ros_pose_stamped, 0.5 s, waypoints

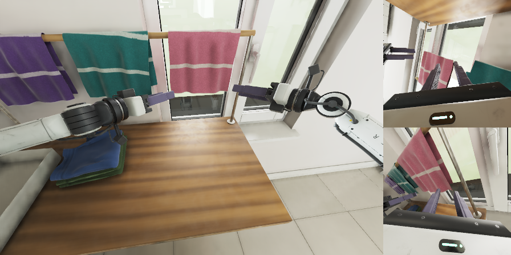R 641 -177 210, 69 69 -20, 48 -65 -59, 44. L 609 92 209, 78 -59 -21, 49 79 -37, 44. Base. Head 0 42. Camera 153 0 467, 74 0 -67, 0 -100 0
right_pose: {position: {x: 0.6410, y: -0.1770, z: 0.2104}, orientation: {x: -0.774, y: -0.055, z: -0.477, w: 0.413}}
right_gripper: {position: 0.0441}
left_pose: {position: {x: 0.6089, y: 0.0922, z: 0.2089}, orientation: {x: 0.100, y: 0.771, z: -0.308, w: 0.548}}
left_gripper: {position: 0.0437}
base: {forward: 0.0000, left: 0.0000, turn_left: 0.000}
head: {pan: 0.000, tilt: 0.734}

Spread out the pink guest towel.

right_pose: {position: {x: 0.6837, y: -0.1320, z: 0.1960}, orientation: {x: -0.774, y: -0.055, z: -0.477, w: 0.413}}
left_pose: {position: {x: 0.6552, y: 0.0591, z: 0.1990}, orientation: {x: 0.100, y: 0.771, z: -0.309, w: 0.548}}
base: {forward: 0.0000, left: 0.0001, turn_left: 0.000}
head: {pan: -0.002, tilt: 0.733}
